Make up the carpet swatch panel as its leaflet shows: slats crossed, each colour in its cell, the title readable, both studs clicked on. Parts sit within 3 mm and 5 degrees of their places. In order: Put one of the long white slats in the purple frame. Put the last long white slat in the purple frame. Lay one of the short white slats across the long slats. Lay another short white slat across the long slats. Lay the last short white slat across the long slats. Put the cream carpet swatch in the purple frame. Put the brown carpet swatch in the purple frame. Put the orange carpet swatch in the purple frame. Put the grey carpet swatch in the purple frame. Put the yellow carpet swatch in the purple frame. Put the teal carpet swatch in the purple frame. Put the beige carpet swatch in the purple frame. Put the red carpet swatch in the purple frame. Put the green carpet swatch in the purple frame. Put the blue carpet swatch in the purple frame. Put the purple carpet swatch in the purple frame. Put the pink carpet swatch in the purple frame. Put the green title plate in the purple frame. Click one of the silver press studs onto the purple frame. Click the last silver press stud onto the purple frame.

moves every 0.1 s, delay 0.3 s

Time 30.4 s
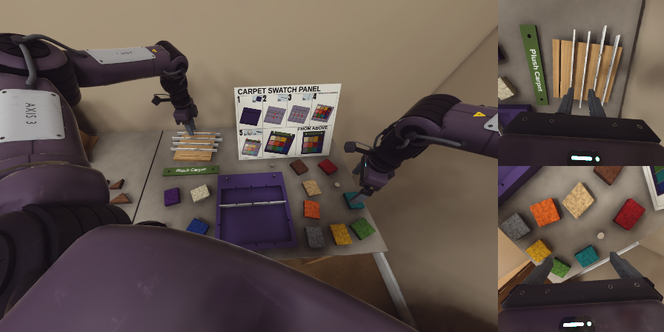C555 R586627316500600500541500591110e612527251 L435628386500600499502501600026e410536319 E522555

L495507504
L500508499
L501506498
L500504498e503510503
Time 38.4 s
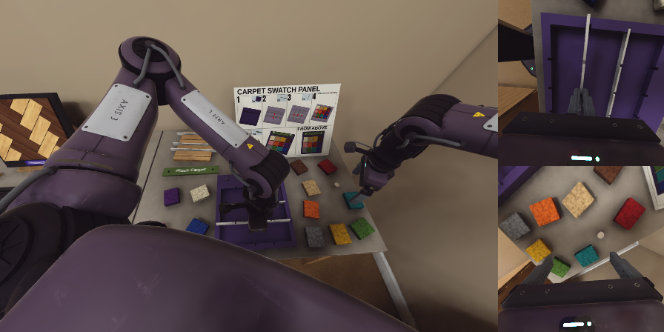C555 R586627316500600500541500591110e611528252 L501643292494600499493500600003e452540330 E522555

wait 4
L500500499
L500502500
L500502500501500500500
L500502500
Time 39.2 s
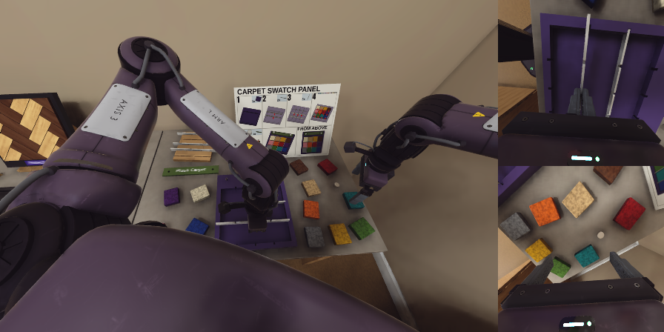C555 R586627316500600500541500591110e612528252 L501643292494600499493500600003e452541330 E522555

L499501501500500501500
L499501501
L499501502500499501500
L499502502
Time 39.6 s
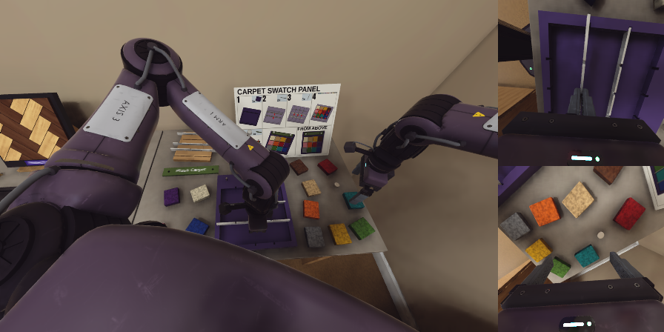C555 R586627316500600500541500591110e612528252 L501644292495600500493500600003e453541330 E522555

L499502502500499500500
L499501502500499500500
L500501501501499499500
L501502500501500499500
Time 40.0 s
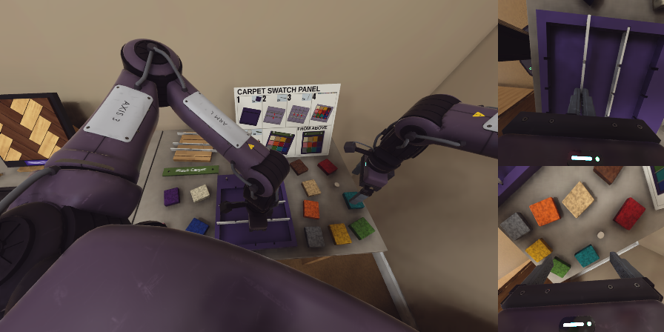C555 R586627316500600500541500591110e612528252 L501645293494600499492500600003e452541330 E522555

L502503500501501498500
L501503499500501498500
L501502499500501498500
L501502498500500498500
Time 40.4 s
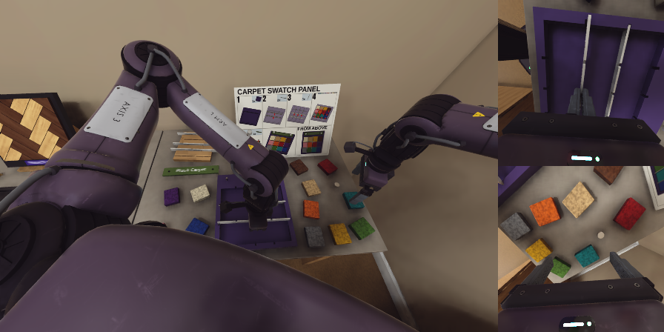C555 R586627316500600500541500591110e612528252 L502646294495600500493500600003e452542330 E522555

L501503498
L501503497500498498500
L501503496
L501503495500498498500
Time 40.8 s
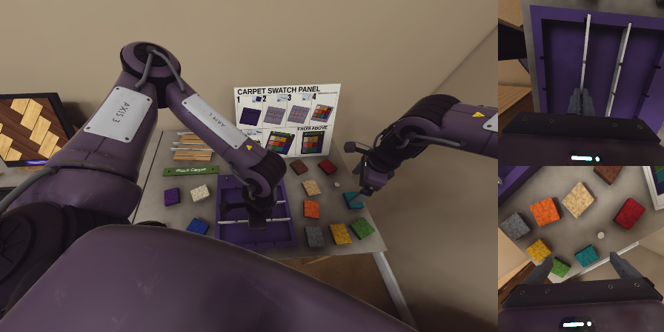C555 R586627316500600500541500591110e612528252 L502646294497600500494500600003e451543330 E522555

L501503494499497498500
L501502495499497498500
L501502496
L501503497499500499500
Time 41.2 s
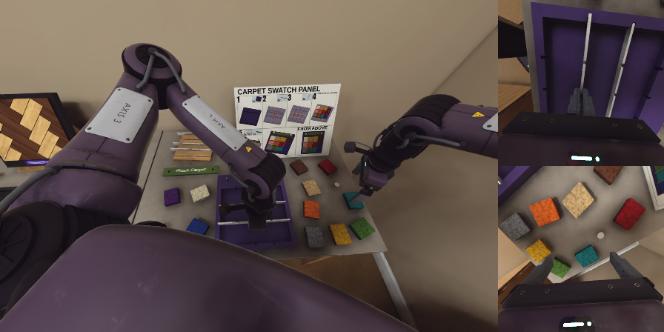C555 R586627316500600500541500591110e612528252 L502647293498600501492499600004e452543330 E522555

L500504498499501499500
L500505499499501500500
L500505499500501501500
L500504499
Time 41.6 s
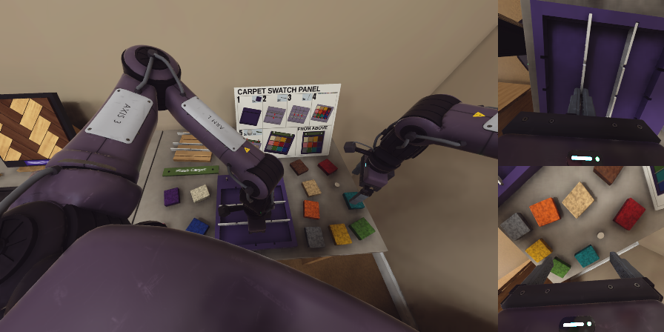C555 R586627316500600500541500591110e612528252 L502648293499600501492499600004e451544330 E522555

L500503499e502500500
Le501498500
hold
hold
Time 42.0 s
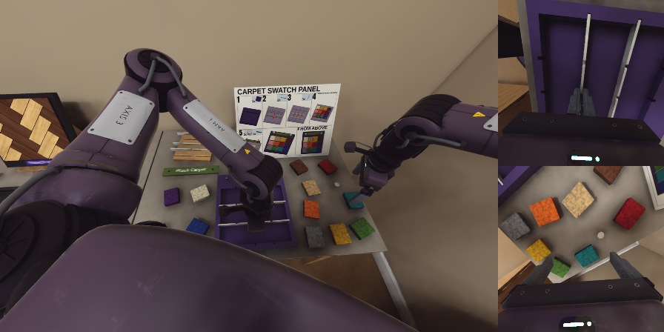C555 R586627316500600500541500591110e612527252 L502650293499600500493499600003e451545331 E522555

L499500499
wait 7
L499499499500500500514
L499499499500500500513
hold
hold
hold
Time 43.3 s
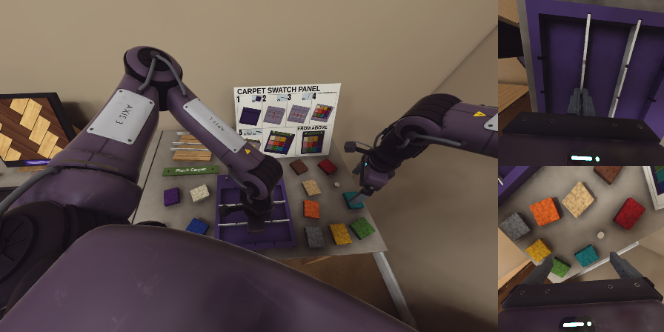C555 R586627316500600500541500591110e611527252 L502650293499600500493499600003e451544330 E522555

hold
L500498500
L500491500
L497484502
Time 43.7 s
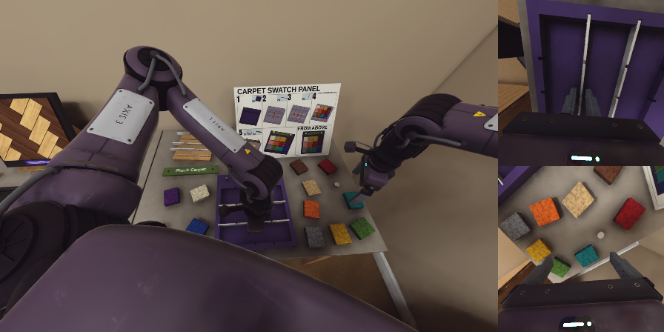C555 R586627316500600500541500591110e612527252 L502649293499600500493500600016e451544331 E522555

L486479513500501500500
L477478524500501499510
L470481531500501499500
L466485535500502500500e447489487
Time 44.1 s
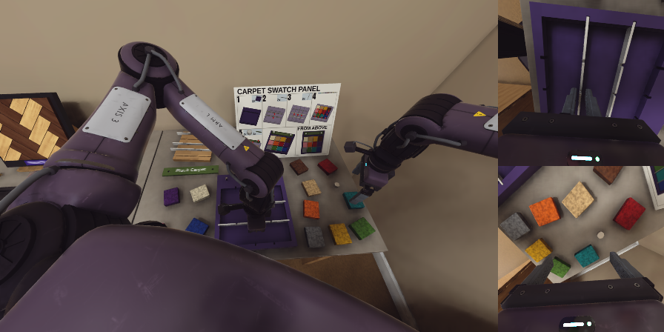C555 R586627316500600500541500591110e611527252 L502646294499600500493499600016e449542330 E522555

L466488536e451491484
L467489536500501500500
L467490536
L467491537500501501500
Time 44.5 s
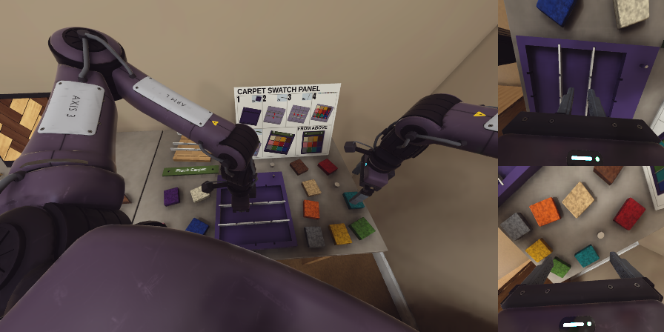C555 R586627316500600500541500591110e612527252 L490638307500600500495500600026e427536326 E522555

L467492537501502501500
L467493536
L467493537501501500500e481502485
L466493537500502500500e487500488
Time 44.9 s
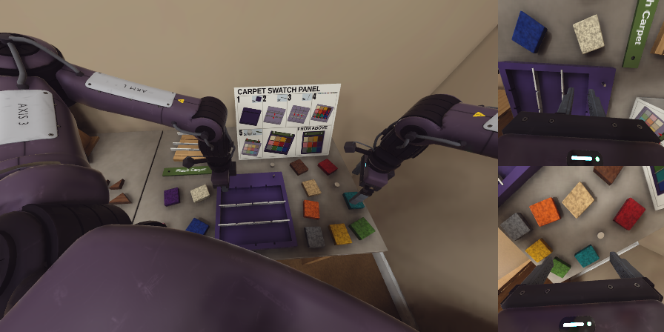C555 R586627316500600500541500591110e612528252 L475633324500600500497500600026e408536318 E522555

L467493536
L467494536501501501500
L466495536501501501500
L467495537501501500500
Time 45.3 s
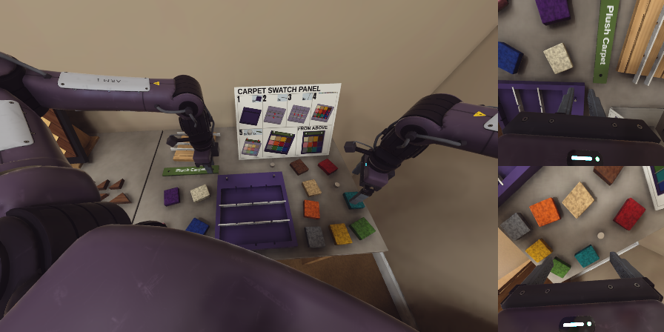C555 R586627316500600500541500591110e612527252 L460630340500600500499500600026e398537310 E522555

L467495537500501500500
L467496536500502501500e509493507
L469497534
L472498531501501500500
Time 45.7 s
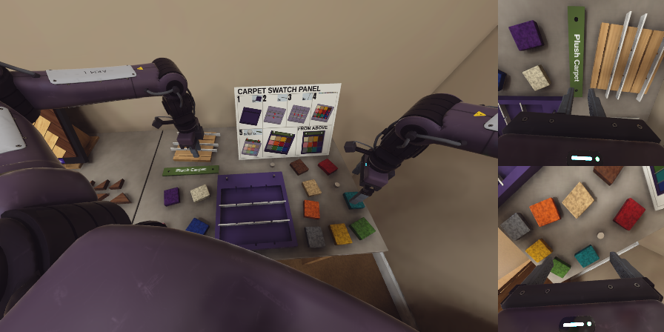C555 R586627316500600500541500591110e612527252 L445628357500600500501500600026e394539307 E522555

L477500525501501500500
L484502517
L493505508
L499508501
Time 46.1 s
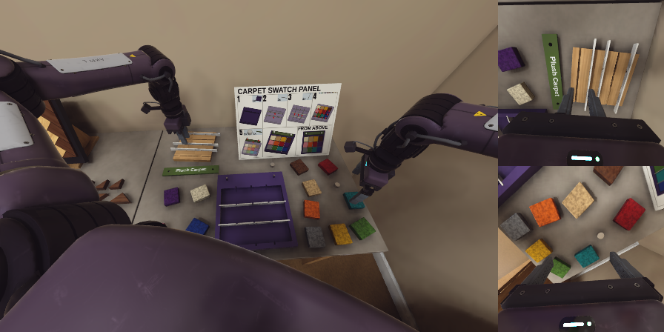C555 R586626316500600500541500591110e612527251 L431627372500600499503501600026e398537310 E522555

L501507498
L501505498e501508503
L500503498e502505503
L500502499e503502503
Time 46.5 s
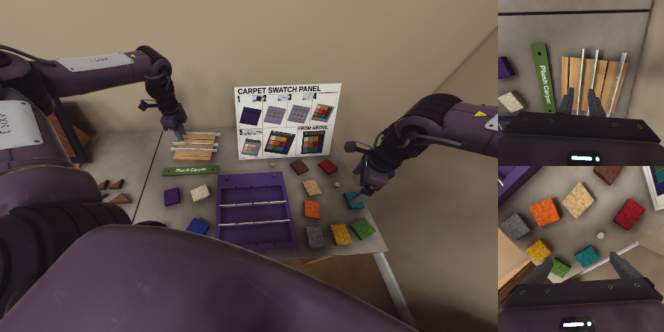C555 R586626316500600500541500591110e612527251 L427630378500600500504500600026e400538312 E522555

L501500499
hold
hold
hold
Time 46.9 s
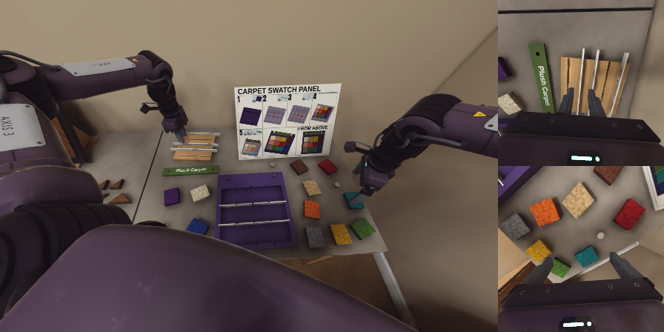C555 R586627316500600500541500591110e612527251 L427632378500600500504500600026e400540312 E522555

hold
hold
L501498498
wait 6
L505504498
L509510498
L513519498
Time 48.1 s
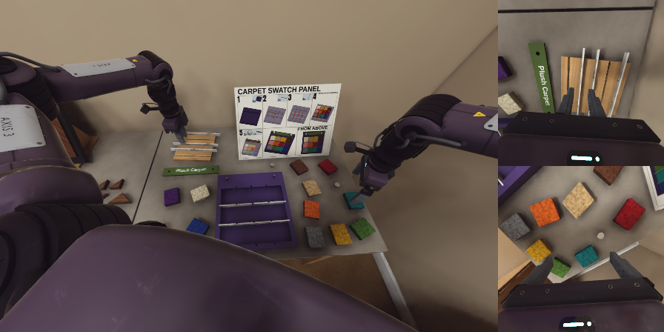C555 R586627316500600500541500591110e612527251 L427632377500600500504500600026e399540312 E522555

L515525498e510513510
L511527498
L506524498
L503517498
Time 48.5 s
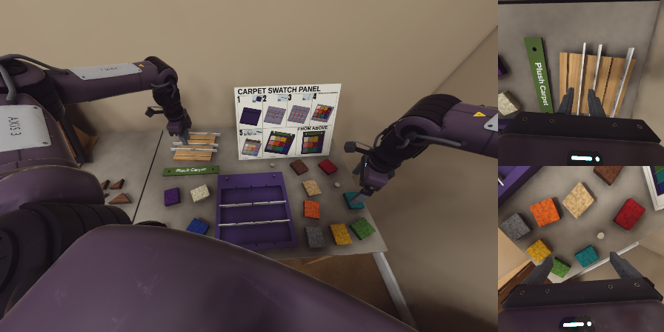C555 R586627316500600500541500591110e612527252 L431637377500600500504500600026e401542314 E522555

L501511498
L500505499
hold
hold
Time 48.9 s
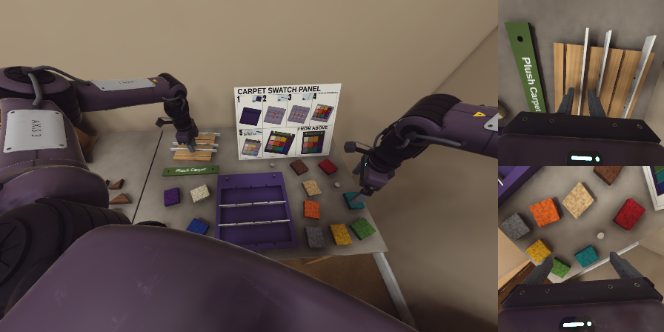C555 R586627316500600500541500591110e612527251 L434648377500600500504500600026e404546316 E522555

L501499498500501500474
hold
hold
hold
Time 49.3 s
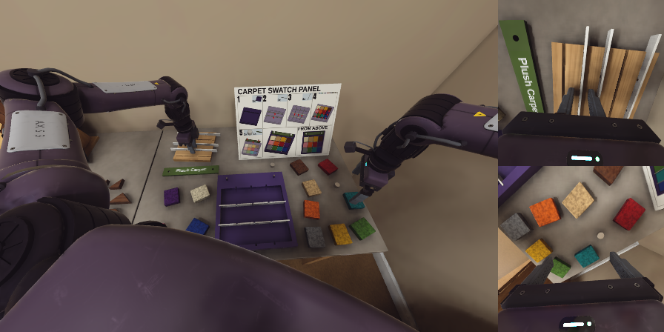C555 R586627316500600500541500591110e612527251 L434650377500600500504500600026e404547317 E522555

hold
hold
hold
hold
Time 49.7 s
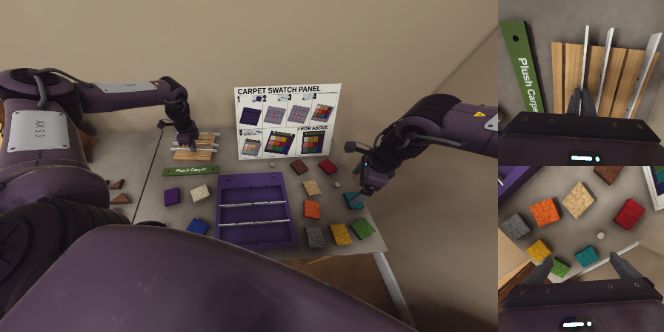C555 R586627316500600500541500591110e612527251 L434650377500600500505500600004e404547317 E522555

L501490498500501500500
L504481496500503500500
L514477486500509500500
L526479475500514501500
L533483469501517501500
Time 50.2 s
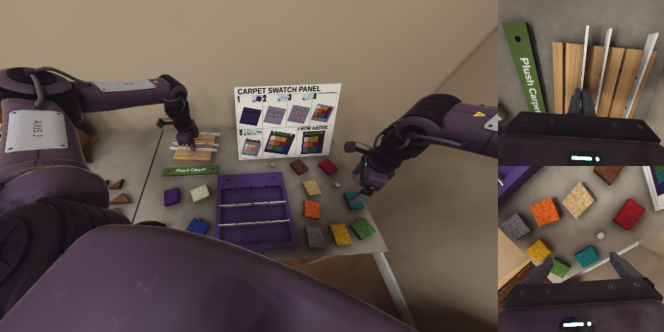C555 R586627316500600500541500591110e612527251 L434647377500600500506500600003e404547316 E522555

L536488467500518501500
L536492467500518501500
L537493468500518500500
L537494466500518501500
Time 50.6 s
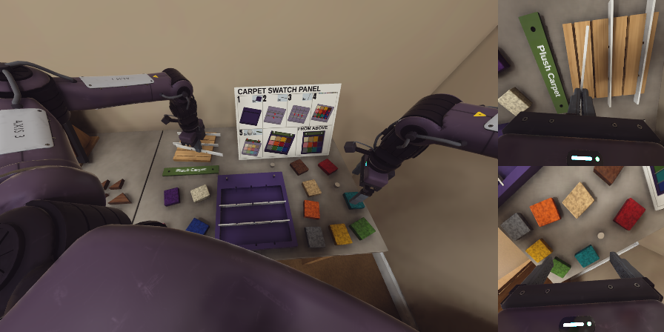C555 R586627316500600500541500591110e612527251 L446639366499600501528499596003e401544314 E522555

L537495465500517501500e517494511
L537496466500517500500e520493512
L537497467500518500500e522494513
L536498467500518500500e526496514
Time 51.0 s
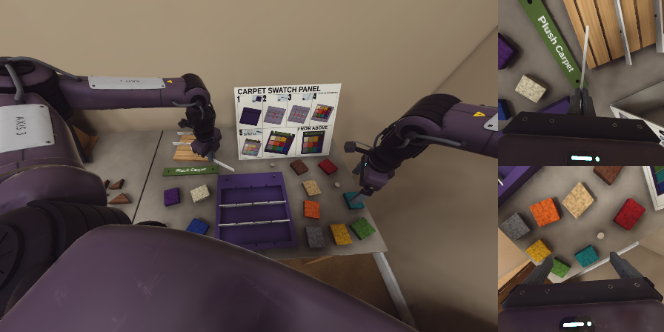C555 R586627316500600500541500591110e612527251 L462637352498600502553500585003e403542315 E522555

L536498466500518500500e529495514
L536498466500518500500
L537499467500518500500
L537500467501518500500
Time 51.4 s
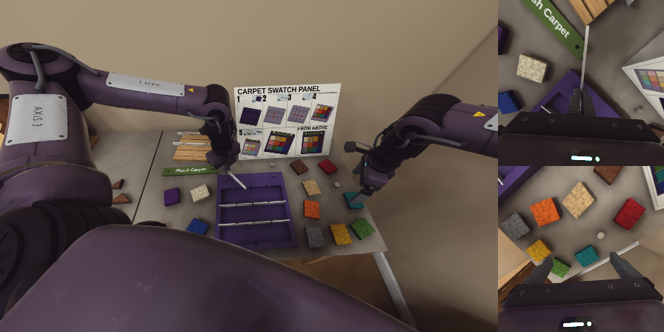C555 R586627316500600500541500591110e612527252 L478636337498600503574500567003e412539321 E522555

L537500467501517500500
L536501466500517500500e547497508
L536501467500518500500
L534502468501517500500
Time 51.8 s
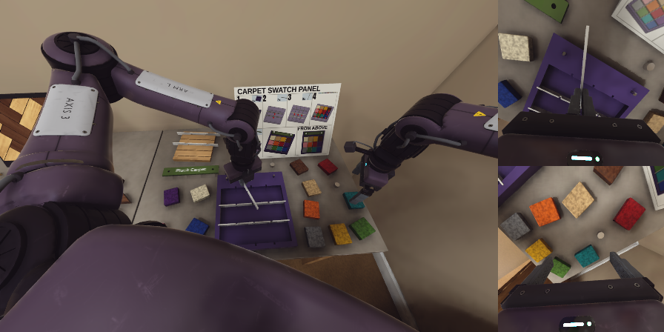C555 R586627316500600500541500591110e612527252 L495636323498600505590500544003e427538327 E522555

L532503470501516500500
L525505476500513500500
L517506483500509500500
L508508491500505499500
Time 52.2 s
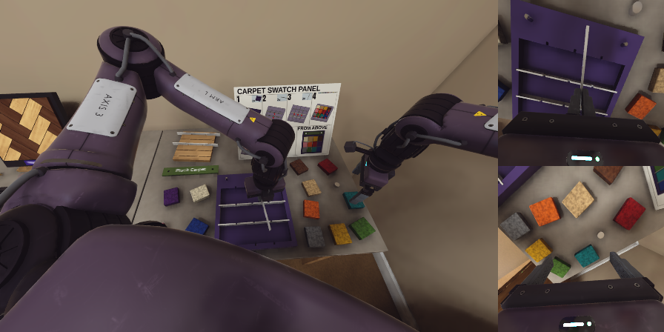C555 R586626316500600500541500591110e611527252 L510637309498600506598500519003e447537329 E522555

L502508498
L499508500
L498506499
L499504499
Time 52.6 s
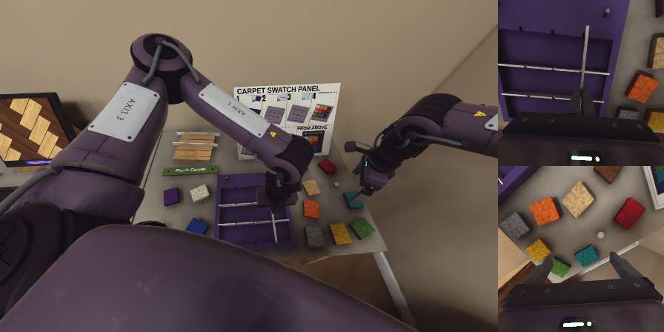C555 R586627316500600500541500591110e611527252 L517640303499600506600500507003e459539329 E522555

L499502500
L499501500
hold
hold
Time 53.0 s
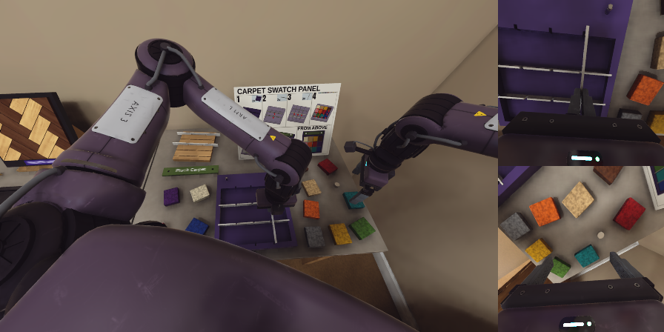C555 R586627316500600500541500591110e611527252 L517643303500600506600500507003e459541329 E522555

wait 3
L498500500
hold
L498499499
hold
hold
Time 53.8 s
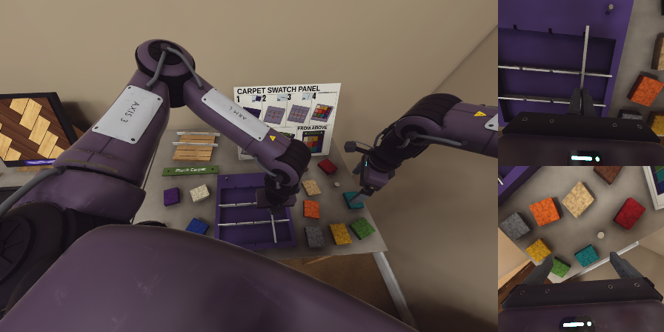C555 R586627316500600500541500591110e611527252 L517643303500600506600500507003e459541329 E522555

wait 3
L499501500
L500502500501500500500
L500503500
L500502500501499500500
